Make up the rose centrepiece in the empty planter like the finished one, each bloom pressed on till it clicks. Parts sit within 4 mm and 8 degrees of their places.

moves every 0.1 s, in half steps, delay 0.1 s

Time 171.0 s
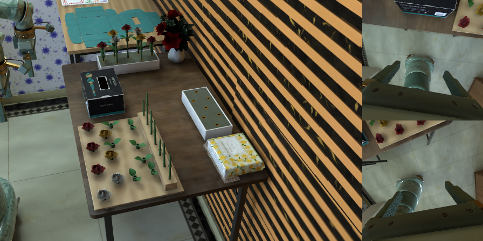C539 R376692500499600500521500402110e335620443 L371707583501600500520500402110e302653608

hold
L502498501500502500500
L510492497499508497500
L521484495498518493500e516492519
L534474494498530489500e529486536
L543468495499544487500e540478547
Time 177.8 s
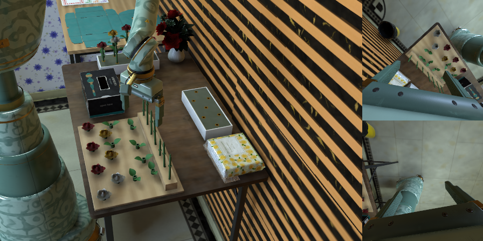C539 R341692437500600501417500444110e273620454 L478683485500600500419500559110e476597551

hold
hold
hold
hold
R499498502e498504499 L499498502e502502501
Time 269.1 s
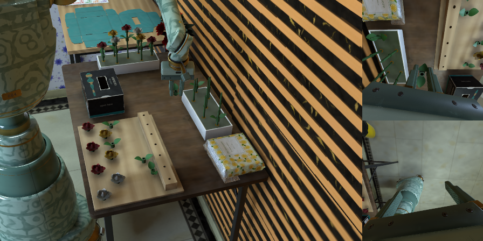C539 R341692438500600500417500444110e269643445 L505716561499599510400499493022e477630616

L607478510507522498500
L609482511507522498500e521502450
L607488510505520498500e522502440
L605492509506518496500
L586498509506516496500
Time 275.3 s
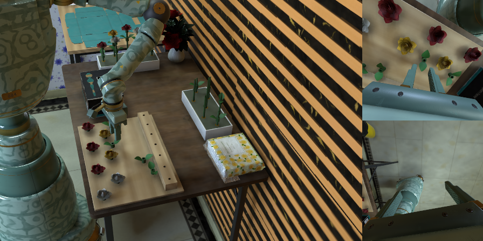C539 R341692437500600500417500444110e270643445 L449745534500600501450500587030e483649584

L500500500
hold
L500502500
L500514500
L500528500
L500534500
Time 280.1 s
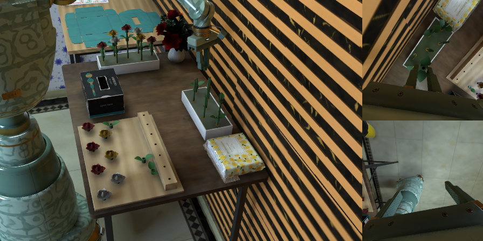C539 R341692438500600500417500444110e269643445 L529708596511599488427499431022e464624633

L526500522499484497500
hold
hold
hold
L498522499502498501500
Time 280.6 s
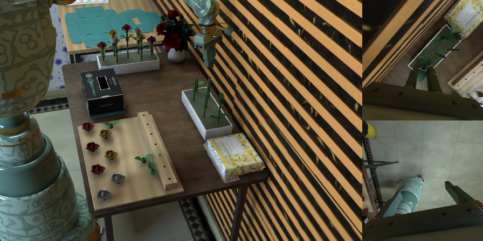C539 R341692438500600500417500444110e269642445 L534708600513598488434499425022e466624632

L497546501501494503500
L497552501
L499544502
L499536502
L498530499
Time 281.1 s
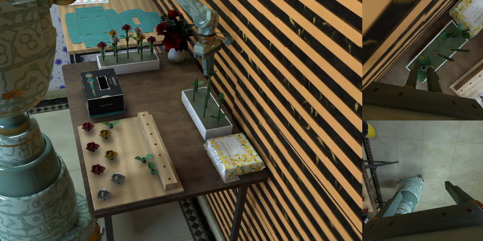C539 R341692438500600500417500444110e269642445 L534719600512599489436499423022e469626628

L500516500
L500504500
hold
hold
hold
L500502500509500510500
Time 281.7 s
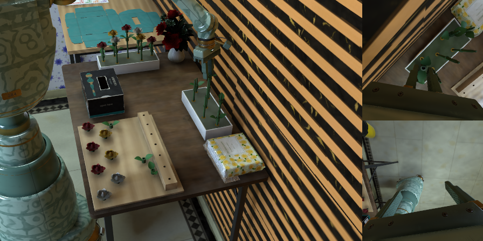C539 R341692438500600500417500444110e269642445 L534722600512599489436499423022e470627627

L503504499516500519500
L503514497516500519500
L501526498512500513500
L499536502
L499536502502500501500
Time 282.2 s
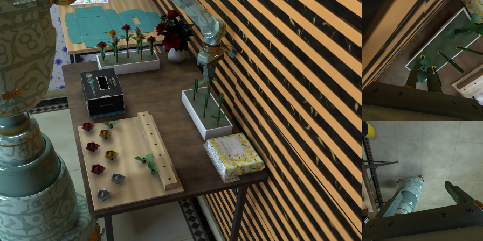C539 R341692437500600500417500444110e269642445 L534726600499600500436499423022e476631618

L500526500
L501512498500500500510
L499502502500500500508
hold
hold
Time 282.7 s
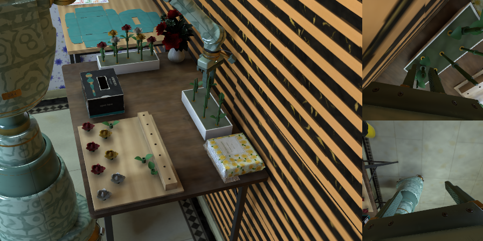C539 R341692438500600500417500444110e269642445 L534731600499600500436499423030e478633614

hold
hold
hold
L500482500
L500464500
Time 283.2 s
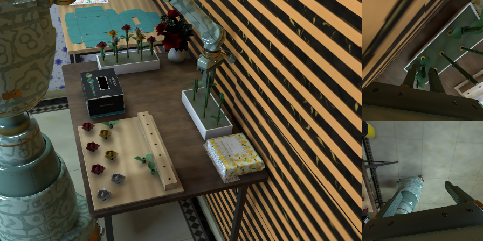C539 R341692438500600500417500444110e269642445 L534731600499600500436499423030e478633615

L498446499
L494438498500498500500
L474444488500492500500
L449458477500486500500
L425478468500480500500e465484549
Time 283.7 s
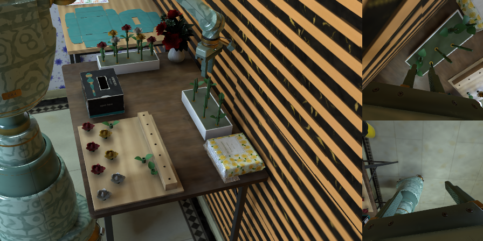C539 R341692438500600500417500444110e269642445 L530717598500600500439500421030e473628623

L410496462499476502500
L403510457499474502500
L400516459499476502500
L400522459499476502500
L402526459499474502500
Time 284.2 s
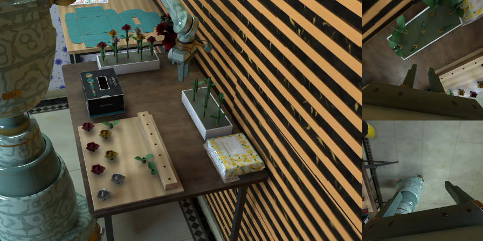C539 R341692438500600500417500444110e269643445 L509717589501600500456500410030e465624632

L402528459499474502500e500506500
L405530458499476502500
L407532459499476502500
L406534461499474502500
L408536461500474500500
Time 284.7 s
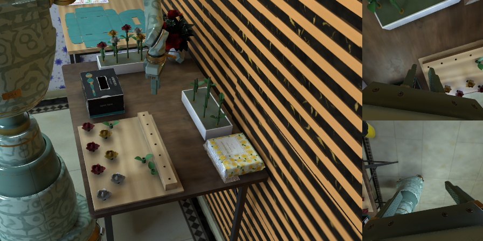C539 R341692438500600500417500444110e269643445 L481726576500600500480500402030e466624631

L410538462500474500500
L410542462502474501500
L411544463502474501500
L413546463500476500500
L418546467500476500500
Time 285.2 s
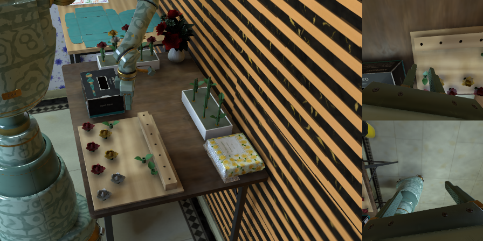C539 R341692438500600500417500444110e269643445 L457737565500600501503501400030e476633618

L433542473500480500500
L454532481500484500500e511542447
L476518491e507520469
L493504497
hold
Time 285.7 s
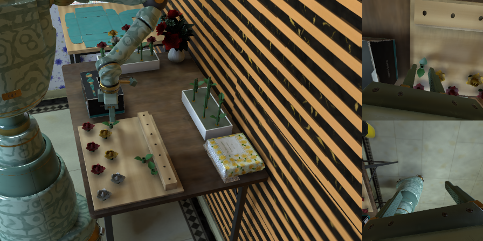C539 R341692437500600500417500444110e270643445 L444746560500600501516501401030e481645603

hold
L500500500
hold
L500508500
L502522501
L501532503e495520496
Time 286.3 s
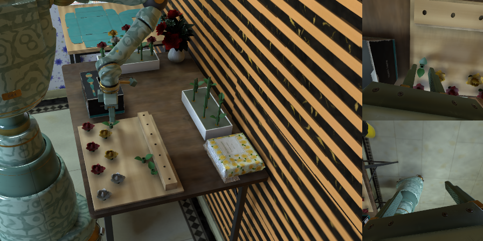C539 R341692438500600500417500444110e269643445 L444746560500600500516500401030e481645602

L499536502
L499532502
L500522500
L501512498
L500506500
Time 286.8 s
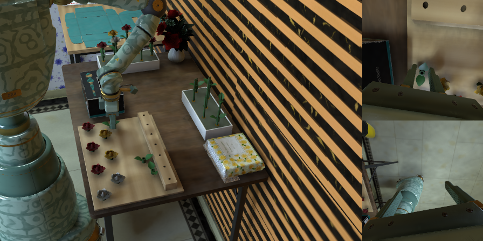C539 R341692438500600500417500444110e269642445 L444754560500600501516501401030e480651600

hold
hold
L500498500498500499470
hold
hold
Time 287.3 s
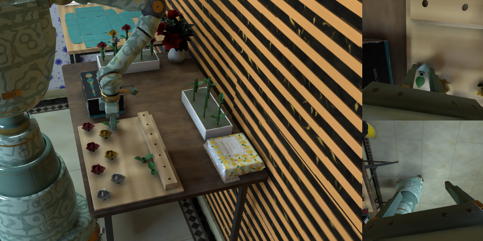C539 R341692438500600500417500444110e269642445 L444755560500600500516500401030e480651599

hold
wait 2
L500480500
L504460501500502500500
L529446502501510498500
L559438503501520498500
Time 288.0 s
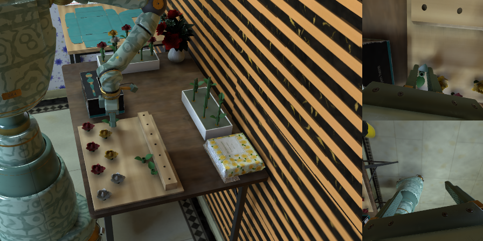C539 R341692438500600500417500444110e269642445 L444752560500600500516499401022e480648602

L577436505501526496500
L588438505500528496500
L592440504500528494500
L594440505500528494500
L594442505498528493500
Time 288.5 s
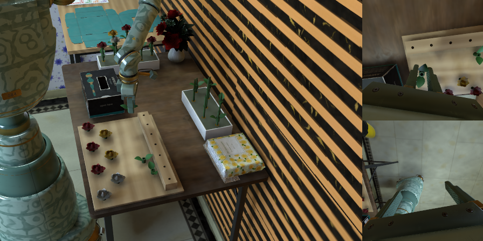C539 R341692438500600500417500444110e269642445 L465734561504600499493500400022e477633616

L594446505498528495500
L597448504498528495500
L599448503498528495500
L600452505498528493500e492496516
L599454505498530493500e495502509
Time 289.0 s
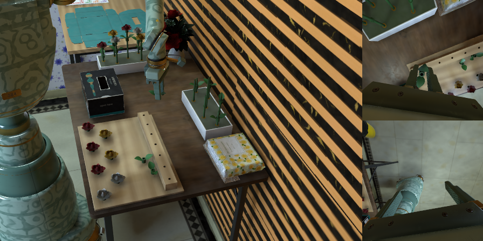C539 R341692438500600500417500444110e269642445 L491719563509600496468499405022e472626625

L600456505498530495500
L602460506498528495500
L603466504496528492500
L601472504496528492500
L584484504498522495500
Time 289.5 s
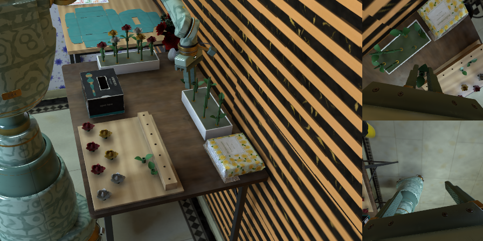C539 R341692438500600500417500444110e269643445 L518708564512599491444499417022e472627624

L563494502500516496500
L533500502499510497500
L510500502
hold
hold
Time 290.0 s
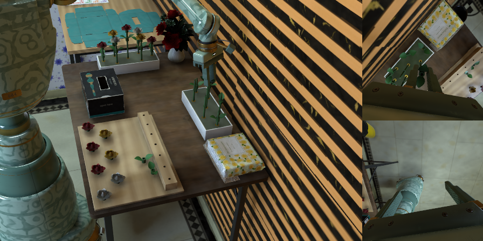C539 R341692438500600500417500444110e269643445 L532706565512598488434499425022e476628619

L496524505502498501500
L493548506502496501500
L494556504
L497550503
L499540502
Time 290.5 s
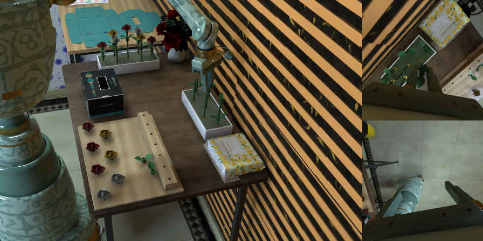C539 R341692438500600500417500444110e269643445 L531714566512599489435500424022e477630617

L500530500
L497516501
hold
hold
hold
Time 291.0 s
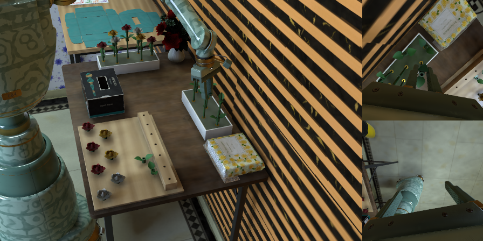C539 R341692438500600500417500444110e269643445 L531721566513599489435500424022e478631615

hold
hold
L502504501509500510500
L503508499518500520500
L501518496516500519500
L501528498512500513500
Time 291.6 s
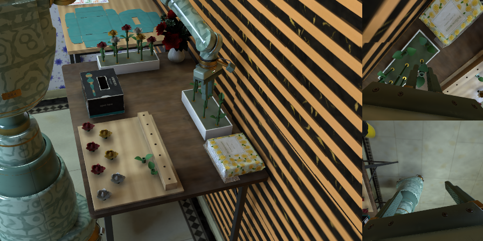C539 R341692438500600500417500444110e269643445 L531723566503600497435500424022e480633610

L498536499
L498538499
L500526500
L501510503500500500510
L500502500500500500508
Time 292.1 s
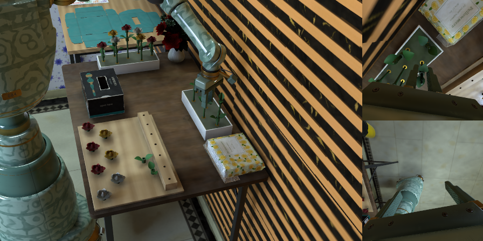C539 R341692438500600500417500444110e269643445 L531731565499600500435500424022e482638603

hold
hold
hold
L499498502
hold
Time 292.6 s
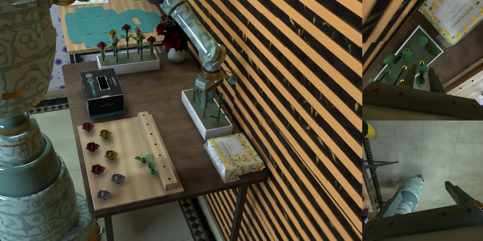C539 R341692438500600500417500444110e269643445 L531731565499600500435500424030e482638602

hold
hold
L500482500
L500464500
L498446499
L496438499500502500500
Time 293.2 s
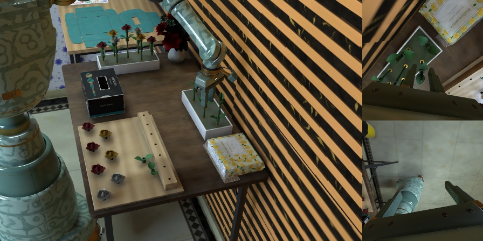C539 R341692438500600500417500444110e269643445 L531727565499600500435500424030e482636604

L487448489500514500500
L474466478500530500500
L466486470500538500500
L463500467499538502500
L461508466499538502500
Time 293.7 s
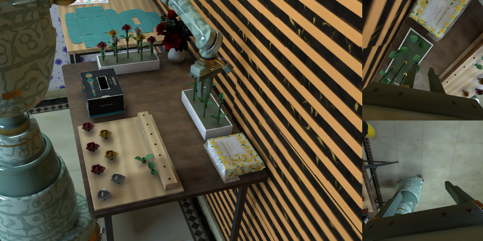C539 R341692438500600500417500444110e269643445 L527716561500600500422500437030e480632609

L462512465500538500500
L463516467500536500500
L461518466499536502500e506502485
L463518467499538502500e507500481
L465518468500538500500
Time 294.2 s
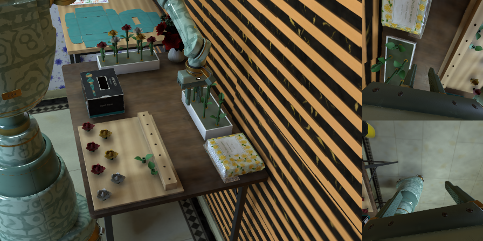C539 R341692438500600500417500444110e269642445 L517720552500600501405500468030e481633607

L463522467500538500500
L462522469500538500500
L465520468500536500500
L464522470500536500500
L464522470499538502500
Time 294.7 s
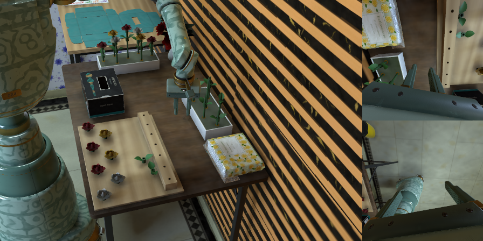C539 R341692438500600500417500444110e270642445 L507725543500600501400500503030e483635601

L464522470497538501500
L465522468498536499500
L464522470500536500500
L465522468500538500500
L465522468500538500500
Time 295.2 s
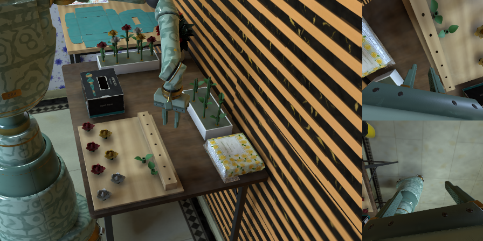C539 R341692438500600500417500444110e269642445 L499731535500600500406500533030e484639595

L464522470500536500500
L464522470500536500500e503510469
L464522470499538502500
L465520468499538502500
L465522468500538500500
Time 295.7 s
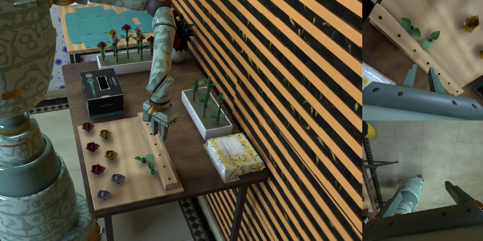C539 R341692438500600500417500444110e270643445 L488738526500600501426500567030e485643586

L465522468498536499500
L464520470498536499500
L464518470500536500500
L464516470500536500500
L470512472499532502500
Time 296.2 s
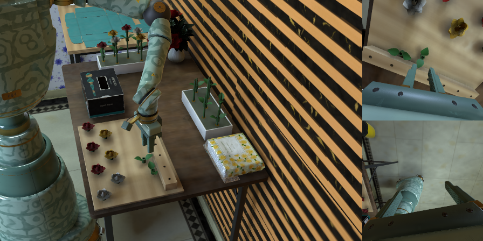C539 R341692438500600500417500444110e269643445 L479744517500600500453500588030e484649577

L482506485500518500500
L493502495500506500500
hold
hold
L499512502
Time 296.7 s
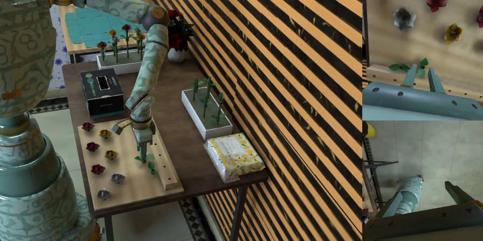C539 R341692438500600500417500444110e270643445 L475746513500600500467500594030e483651573

L499528504
L499534504
L499532502498500499500
L499524502
L500516500
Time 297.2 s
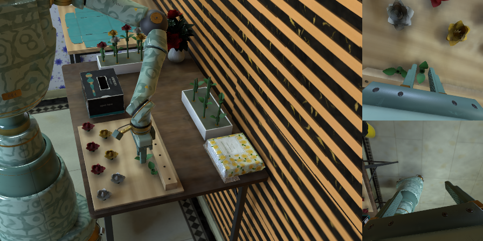C539 R341692438500600500417500444110e269643445 L474752513500600500467500594030e482654571

L502508501
hold
L500500500
L498500499500500500470
hold
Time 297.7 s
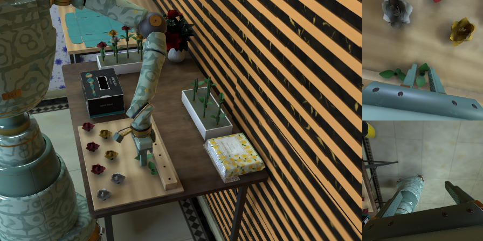C539 R341692438500600500417500444110e269643445 L475755514500600500467500594030e481656571

hold
hold
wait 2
L499480502
L502458505500498500500
L517444528499488502500
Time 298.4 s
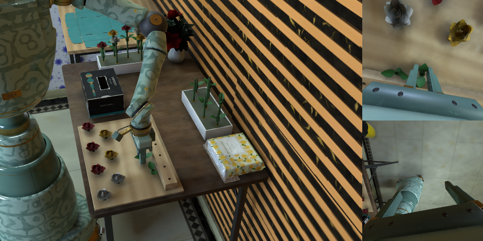C539 R341692437500600500417500444110e269643445 L474752513500600500467500594022e481655571

L531436554499476504500e518450566
L541434573498470506500
L545436579498468506500
L547440581498466506500
L548440582498466506500
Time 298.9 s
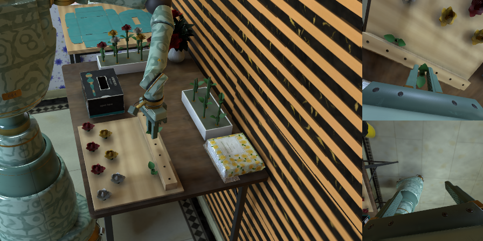C539 R341692438500600500417500444110e269643445 L484735530497600497446501584022e484643590

L550442583498468506500
L550446585498468506500
L551448585496466505500
L551448585497466503500
L553450586497468503500
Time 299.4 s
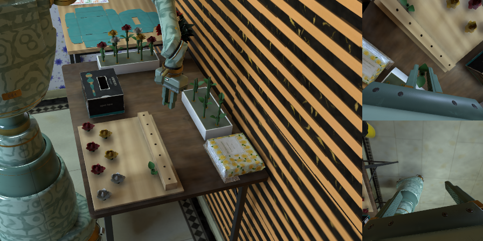C539 R341692438500600500417500444110e269643445 L496722550494600493424500565022e478632614

L553454586497468503500
L555456587495468502500
L555460589495468502500
L556464591495468502500e469492538
L555472589497468501500
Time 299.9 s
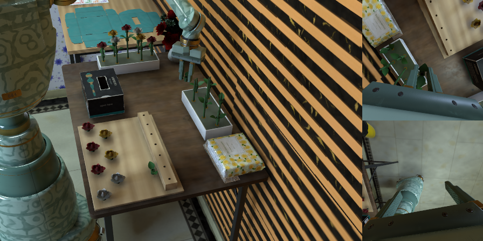C539 R341692438500600500417500444110e269643445 L512708576494599486407500537022e468624629

L547484575497474501500
L537494556498482499500
L520500531498490499500
hold
hold
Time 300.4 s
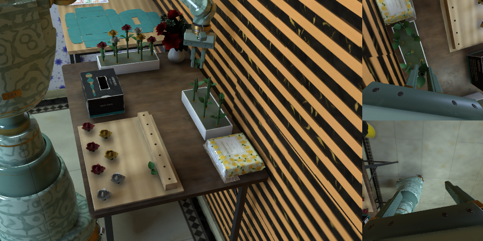C539 R341692438500600500417500444110e269643445 L521706592496598482402500520022e464624633

hold
hold
L495526502501504498500
L492552504501506498500
L494558504
L499552504500502500500
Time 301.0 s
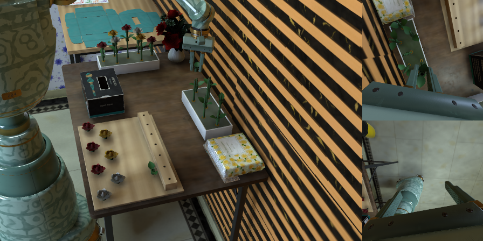C539 R341692438500600500417500444110e269643445 L521710591497598483402500522022e465625632

L499542502
L500530500
L498516499
hold
hold
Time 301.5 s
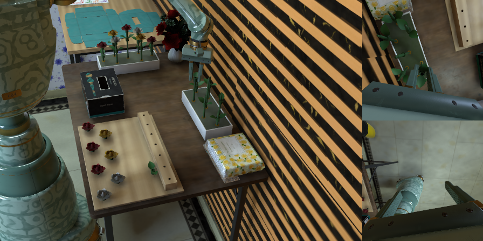C539 R341692438500600500417500444110e269643445 L520722592496598483403500523022e469627629

hold
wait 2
L500504500514500497500
L499508497526500495500
L499518497526500495500
L501528498517500496500
